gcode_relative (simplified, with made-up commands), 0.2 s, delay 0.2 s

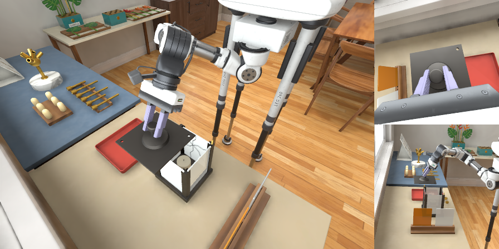R 788 -36 300, 52 1 -86, 2 -100 0, 31. Base. Camera 995 247 662, -55 -43 -71, -61 79 -1

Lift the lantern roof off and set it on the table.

G91 G1 X39.1 Y-25.0 Z-26.6 A0.0 B0.0 C0.0 S0.0
